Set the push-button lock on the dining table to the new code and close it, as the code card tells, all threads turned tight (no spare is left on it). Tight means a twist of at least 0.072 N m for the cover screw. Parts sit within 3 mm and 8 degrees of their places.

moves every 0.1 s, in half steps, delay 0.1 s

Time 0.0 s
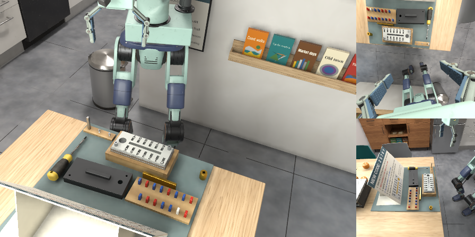C543 R469630468500600499400500498138e483531551

hold
B504502500
B515506500
B530513500
B542518500
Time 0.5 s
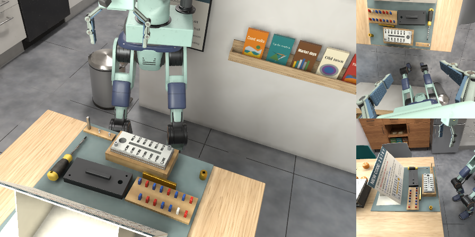C543 R471630463501600499400501498138e486531545

B550522500
B552522500
B550521500
B543518500
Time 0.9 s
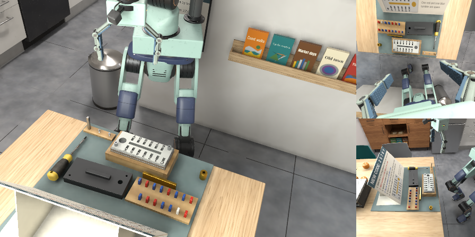C543 R481630440500600499400500498138e495531523

B531514500
B516507500
hold
hold
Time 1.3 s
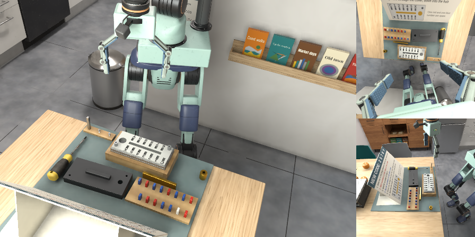C543 R485630431500600500400500498138e499531514

hold
hold
hold
hold
R510516490500492500460
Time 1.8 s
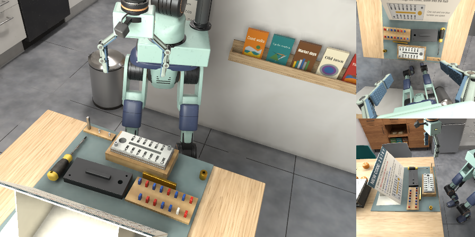C543 R485630432500600499400500498138e499531514

R522536479500480500460
R537562463500466500460
R548582450500454500460
R553592443500450500460
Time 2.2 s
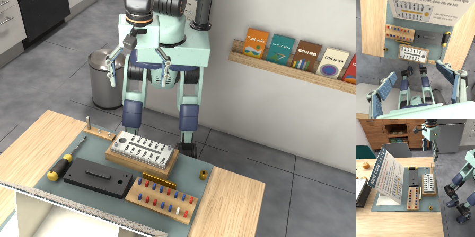C543 R490640426500600500402500480106e497534504

R555596443498448500460
R552596447498450500460
R554598447498448500460
R550598448498448500465
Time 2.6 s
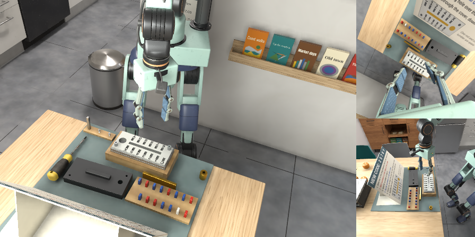C543 R502661414500600500417500445048e496543485

R548602450498448500500
R543602455498450500500
R538600461498452498500
R528590471498456498500
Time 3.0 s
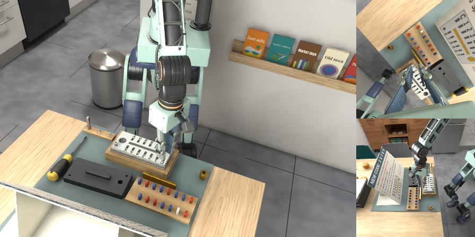C543 R513686403500600500447500415020e497557467

R516574480498466500500
R508552490498476500500
R503530495498486500500
R500512498
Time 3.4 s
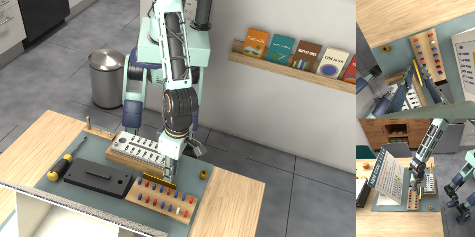C543 R515697401500600500464500407020e497565460

R500504500
hold
hold
hold
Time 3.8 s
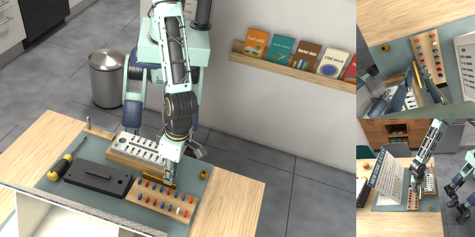C543 R515698401500600499465499406020e497565460

hold
R498508500502500498494
R498516502
R498522502
R500524500
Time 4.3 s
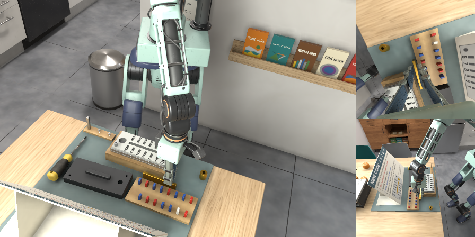C543 R515701401501600500465500406014e496567458

R500520500
R500514500
hold
hold
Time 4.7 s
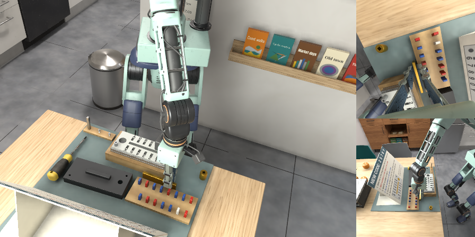C543 R515704401501600500465500406014e496569457

hold
R500500500500500500485
hold
hold
hold
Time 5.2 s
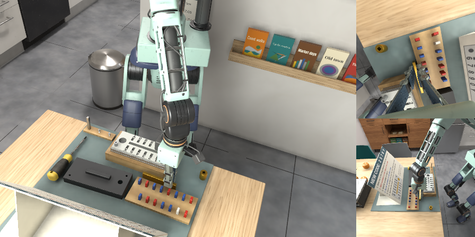C543 R515704401501600500465500406008e496569457

hold
hold
R500488500
R500468500
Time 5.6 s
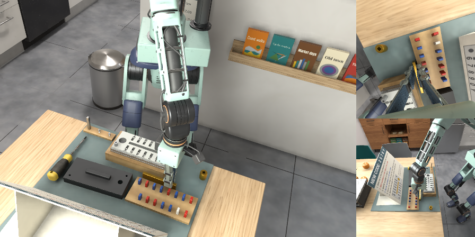C543 R515704401501600500465500406008e496568457

R494440510
R485418524
R472422547500498500500
R454450578
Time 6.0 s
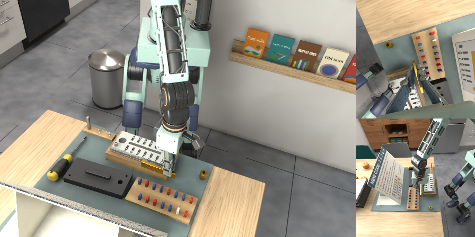C543 R511688408501600499465499406008e494557467

R448480589502498500500
R452496580502498502500
R467508554502498502500
R482516531
